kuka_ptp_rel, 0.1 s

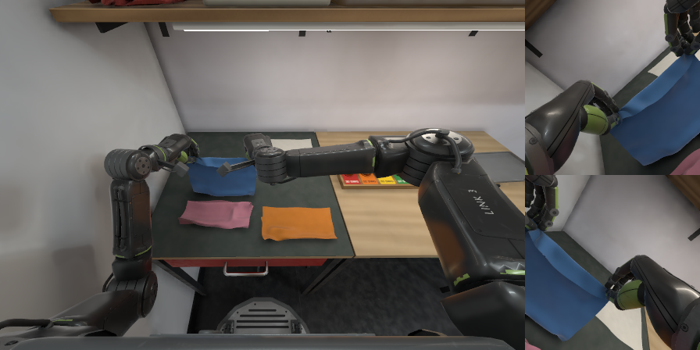R joints 86 20 -100 107 -160 72 -89, 545 37 997, 41 9 -91, 88 22 42, 0, tips 15 43 123, 22 55 125, 4 53 124, -12 49 122, -28 52 110. L joints 21 13 4 118 26 -79 -7, 541 226 996, 39 -10 -91, -89 23 -40, 0, tips 16 -44 122, 21 -59 125, 4 -57 124, -13 -55 122, -28 -56 109. Torso joints 447. Base. Head 0 49. Camera 101 1 1414, 66 0 -75, 0 -100 0

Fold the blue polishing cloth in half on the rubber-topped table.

R: PTP_REL {A1 -0.67, A2 -0.16, A3 -0.30, A4 -1.69, A5 -0.96, A6 -1.53, A7 0.15}
L: PTP_REL {A1 0.19, A2 -0.14, A3 -0.33, A4 -1.86, A5 -0.14, A6 1.71, A7 -0.67}
